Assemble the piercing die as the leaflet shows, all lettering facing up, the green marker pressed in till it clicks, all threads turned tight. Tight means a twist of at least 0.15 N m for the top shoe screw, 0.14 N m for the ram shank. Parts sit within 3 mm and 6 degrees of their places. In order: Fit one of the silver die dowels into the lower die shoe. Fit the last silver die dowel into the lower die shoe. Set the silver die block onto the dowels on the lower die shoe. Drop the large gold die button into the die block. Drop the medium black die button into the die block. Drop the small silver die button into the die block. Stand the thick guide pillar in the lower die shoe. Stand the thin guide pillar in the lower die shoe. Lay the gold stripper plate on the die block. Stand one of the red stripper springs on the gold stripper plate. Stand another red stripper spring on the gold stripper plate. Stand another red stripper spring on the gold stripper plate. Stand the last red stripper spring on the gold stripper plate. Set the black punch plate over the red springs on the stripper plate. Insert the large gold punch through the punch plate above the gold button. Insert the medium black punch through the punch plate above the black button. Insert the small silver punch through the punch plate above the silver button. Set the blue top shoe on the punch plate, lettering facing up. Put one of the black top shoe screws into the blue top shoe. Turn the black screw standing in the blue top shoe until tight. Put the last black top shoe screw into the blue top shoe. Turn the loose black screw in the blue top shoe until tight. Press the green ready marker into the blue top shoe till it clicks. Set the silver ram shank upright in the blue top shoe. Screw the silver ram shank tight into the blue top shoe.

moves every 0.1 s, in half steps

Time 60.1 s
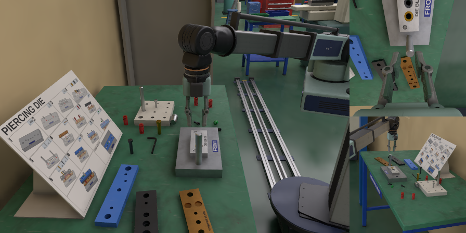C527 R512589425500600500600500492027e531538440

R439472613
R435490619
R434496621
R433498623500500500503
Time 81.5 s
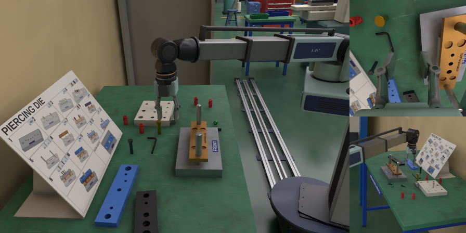C527 R488608465500600500598500479043e513553474

R391510580502516501500
R392510578502516501495
R395516575502516501500
R403526571499514502500
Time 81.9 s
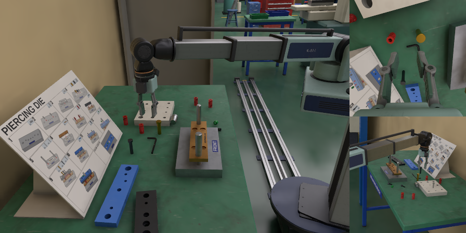C527 R470610479501600500595500470035e495555485

R430540551499510502500
R464548526
R489538507
hold
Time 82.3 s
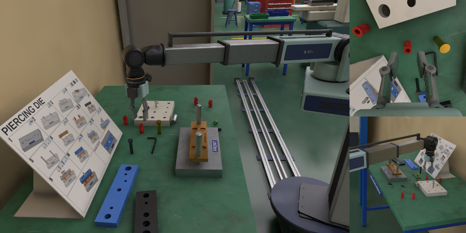C527 R463617483500600500594500467035e487561491

hold
hold
hold
R500522500500500500496
R501544498
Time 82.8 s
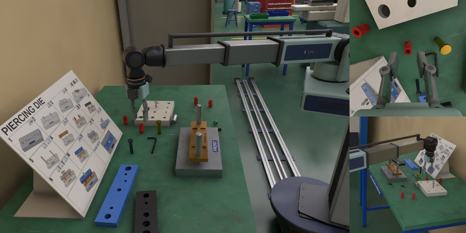C527 R463619483500600500594500467035e487562491

R501556498
R501550498
R500530500
hold
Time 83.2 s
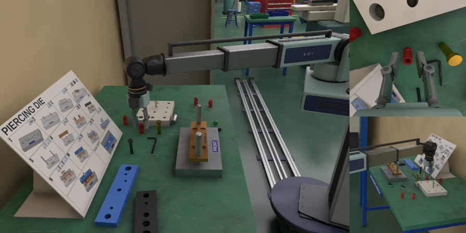C527 R463627483500600500594500467031e487570490

hold
hold
R500500500500500500479
hold
hold
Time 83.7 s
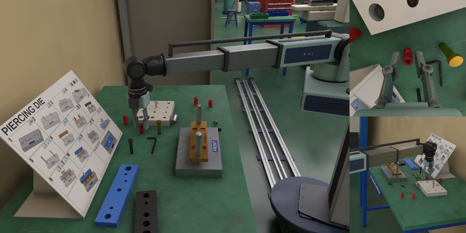C527 R463627483500600500594500467028e487570490

hold
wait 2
R500496500500500500494
R500476500
R503454497
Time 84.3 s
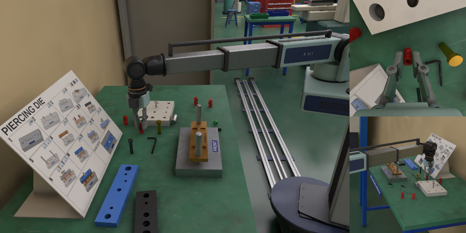C527 R463626483500600500594500467016e487570490

R520434479
R540426456
R561436432
R575454420
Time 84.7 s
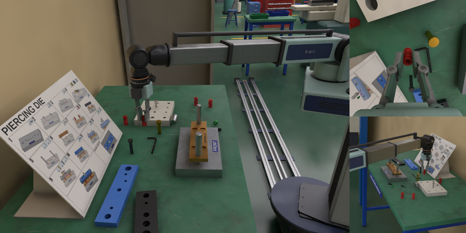C527 R468614477500600500594500467016e492559485

R582468413
R585474410
R584474408
R584474408
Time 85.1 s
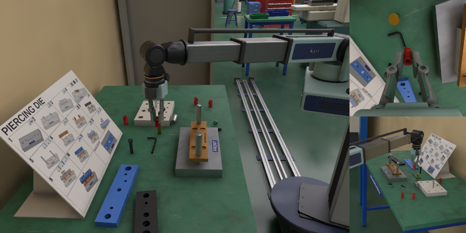C527 R483609462500600500594501467016e506555472

R583472410
R585472410
R585474410
R583476410
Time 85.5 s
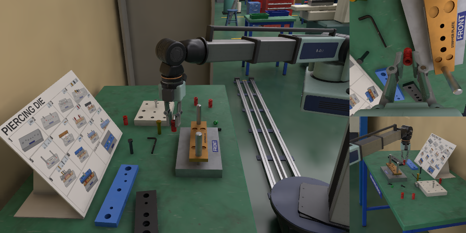C527 R497604446499600500594501467016e519551458

R580488411
R573504419
R553526444
R526540473
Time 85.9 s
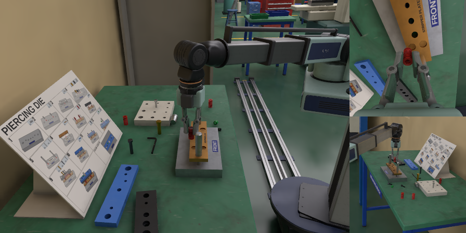C527 R510604432499600500594501467016e531551446

R507534492
R500520500
hold
hold
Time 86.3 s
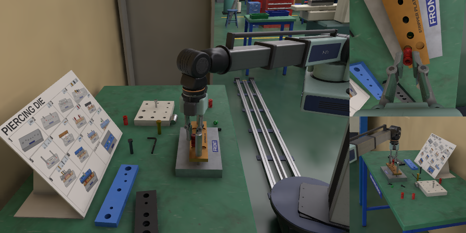C527 R511608431500600500594500467016e531554445

hold
R500502500
R500504500
R500508500
R500510500
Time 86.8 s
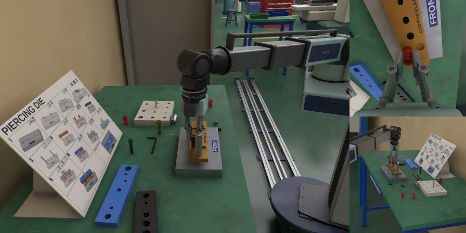C527 R511609431500600500594500467016e531555445

R500510500
R500510500
R500510500
R500510500
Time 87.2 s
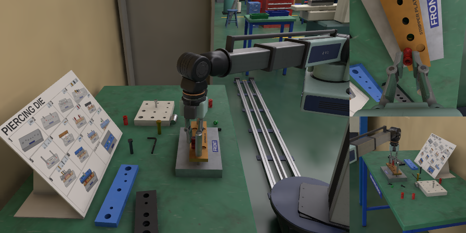C527 R511611431500600500594500467016e531557445

hold
R500504500
hold
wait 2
R500500500500500500510
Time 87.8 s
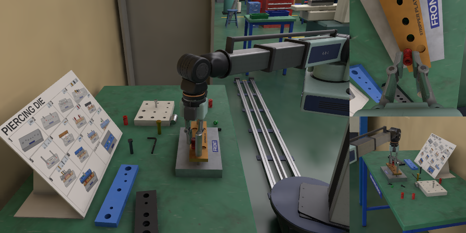C527 R511612431500600500594500467016e531558445

R500500500500500500509
hold
hold
R500486500
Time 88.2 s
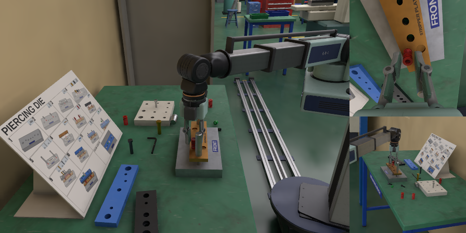C527 R511612431500600500594500467025e531558445

R500464500
R491438509
R474422527
R451434551501500498500
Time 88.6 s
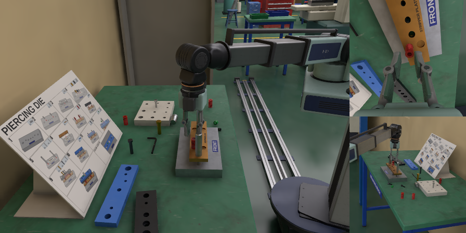C527 R510603432500600500594500467025e530550447

R432464572
R418496587501500498503
R409512594
R409516596500500500504
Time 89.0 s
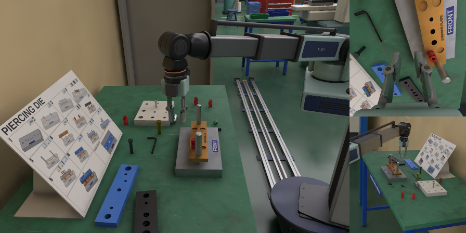C527 R497600446501600500594499467026e518547458

R409518596
R409518594
R409518596
R411516595
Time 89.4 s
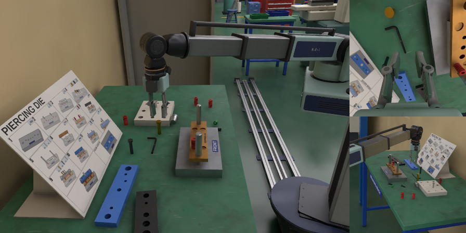C527 R481603463501600500594499467029e503549473

R411516597
R411516595501500503503
R409518596
R409518594502500501504
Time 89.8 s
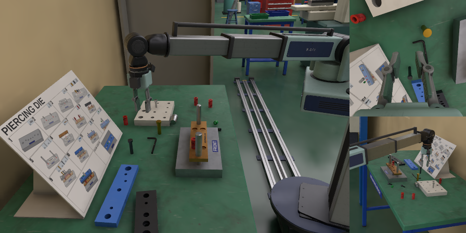C527 R467605477500600500594500467029e489552487

R409518594500500500500
R412522593
R415530592
R431540574
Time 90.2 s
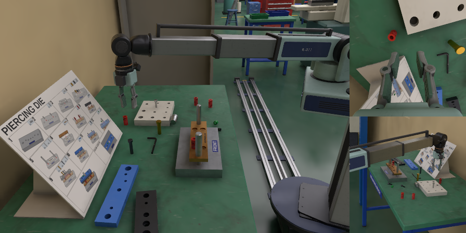C527 R450609496501600500594499467033e474555501

R458550545
R483546520
R496528505
hold
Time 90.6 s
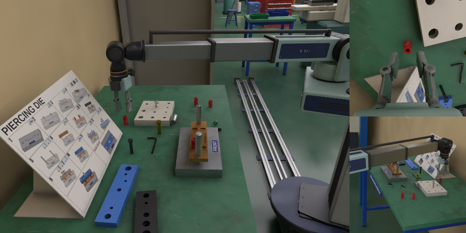C527 R444617502500600500594499467033e469561506

R500502500
hold
hold
R501522498500500500497
R501542498
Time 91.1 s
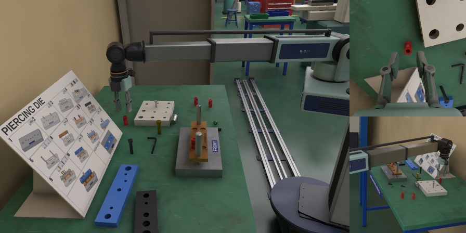C527 R444618502500600500594500467033e469562506

R501556498
R501550498
R500530500
R500516500
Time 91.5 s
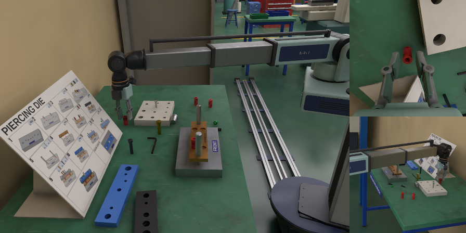C527 R444626501500600500594500467030e469570506

hold
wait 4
R500498500500500500479
hold
hold
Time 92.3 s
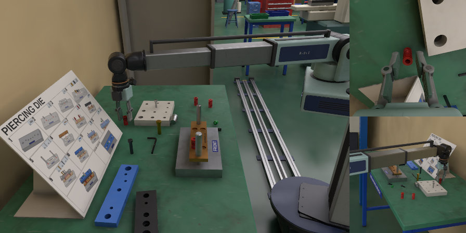C527 R444627501500600500594500467030e469570506

hold
hold
hold
R500488500
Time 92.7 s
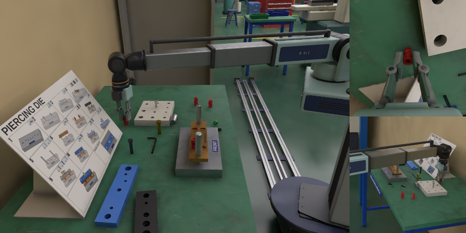C527 R444627501500600500594500467017e469570506

R500468500
R508440494
R523416487
R548416470
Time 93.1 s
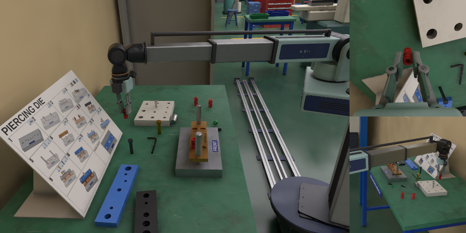C527 R446616500500600500594500467017e470563505

R577434454
R596460441
R605476438
R608480435
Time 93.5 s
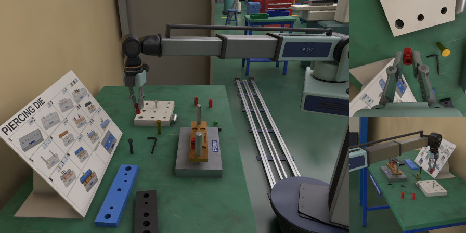C527 R463609490500600500594500467017e484555498

R608482435
R611482434
R610482436
R608482435
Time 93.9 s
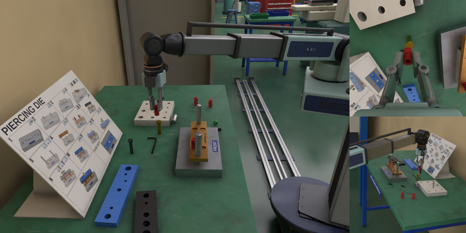C527 R482605479500600500594500467017e503552488

R608482435
R608482435
R608482435
R606490436
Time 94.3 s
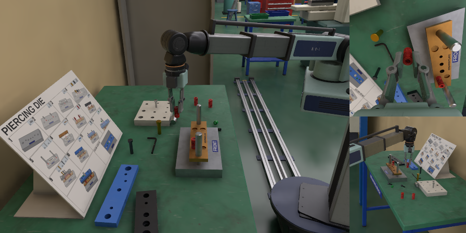C527 R501602468500600500594500467017e521549479

R603504439
R582522451
R550538470
R518540489
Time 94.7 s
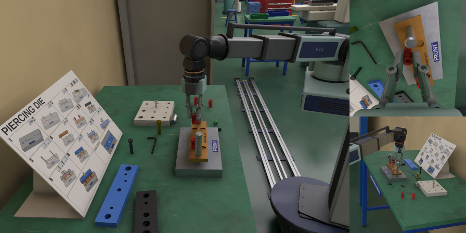C527 R513606460500600500594500467017e535552472

R503528499
hold
hold
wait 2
R500504500
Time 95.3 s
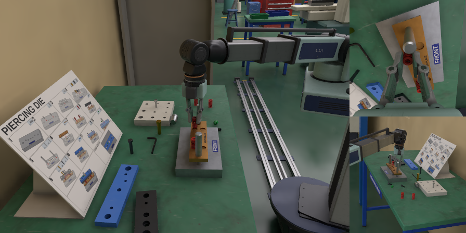C527 R513609460500600500594500467017e535555472

R500508500499500502500
R500510500
R500510500
R500510500
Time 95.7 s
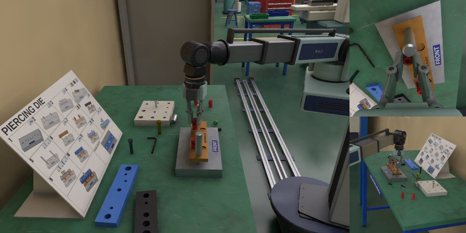C527 R513610460499600500594500467017e536556472

R500510500
R500508500
R500508500
hold
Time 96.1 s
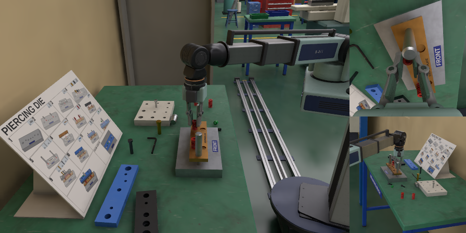C527 R513612460499600500594500467017e536558472

hold
R500500500
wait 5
R500500500500500500510
R500500500500500500508
hold
hold
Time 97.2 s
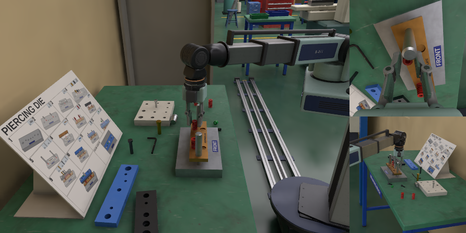C527 R513612460499600500594500467025e536558472

R500490500
R500468500
R500438500
R500408500
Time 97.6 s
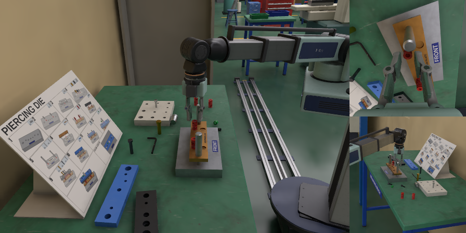C527 R513605460499600500594500467025e536554472

R501394511501496498500
R504400537501482498500
R506426570501466498503
R509470598500450500500
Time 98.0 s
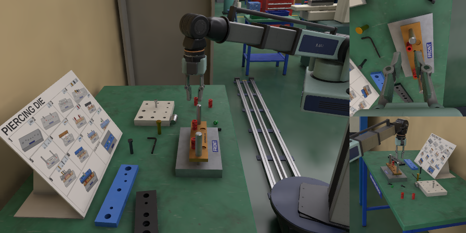C527 R514589467500600500598500479025e536539476

R510508615500442500500
R511532624500438500500
R511536626500438500500
R511536626502436501500
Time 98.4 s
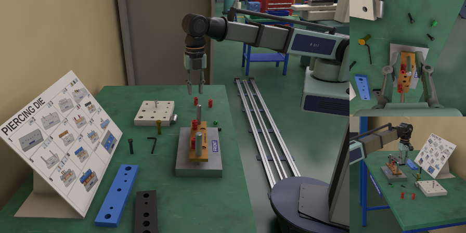C527 R516594488500600499599500515028e538542495

R511536626502436501503
R511538626502436501500
R511538624500436500500
R511536624502436501500
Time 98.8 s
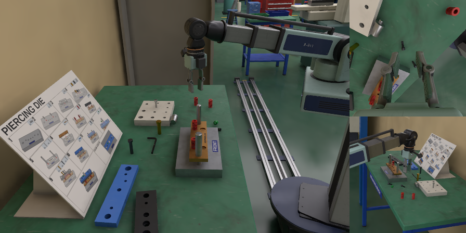C527 R518600510500600499586500551031e541548514

R511534624502436501500
R513536627502436501500
R512540622501438498503
R512546616503442499500
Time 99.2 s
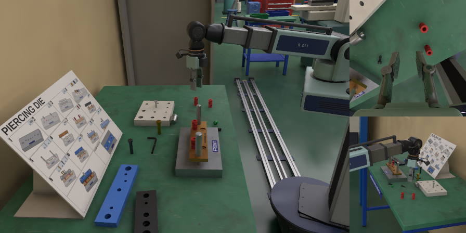C527 R520607532500600499561500579034e544553532

R508550596502452501500
R505556561502468501500
R503550528
R500534506
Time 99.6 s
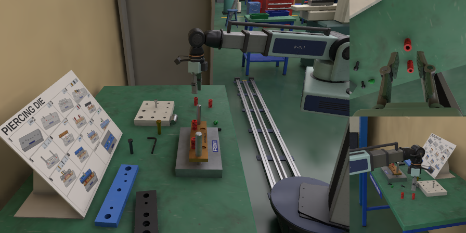C527 R521616542500600500545500589034e545561542

hold
hold
R500500500
hold
R500508500500500500497
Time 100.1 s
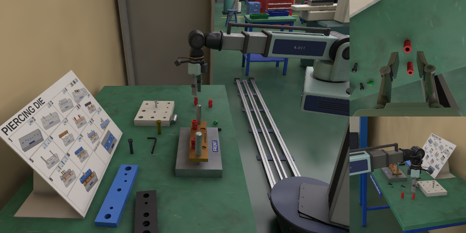C527 R521617542500600500545499589034e545562542

R500528500
R500546500
R500554500
R500544500
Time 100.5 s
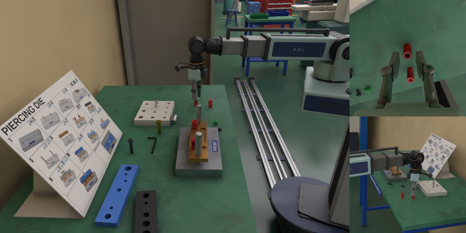C527 R521624542500600500545499589031e545568542

R500526500
R500510500
hold
hold
R500500500500500500478
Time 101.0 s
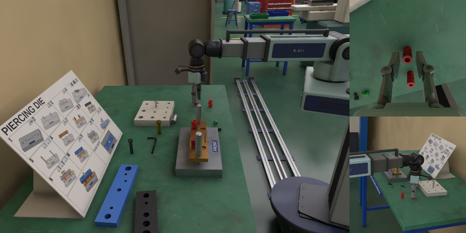C527 R521627542500600500545499589031e546571542

hold
hold
hold
R500490500
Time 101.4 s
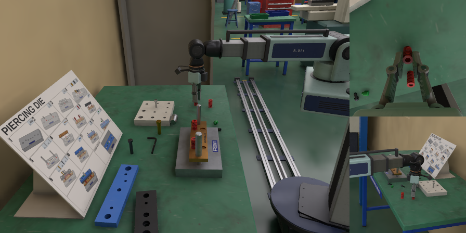C527 R521627542500600500545499589017e546571542

R500466500
R500438494500498500500
R500412475500494500500
R498404449500490500500
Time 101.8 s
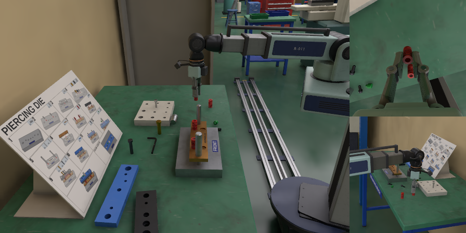C527 R521618541500600500544500590017e546563541

R498414417500484500500
R498432392500478500500
R499446377498476499500
R498452373498474499500
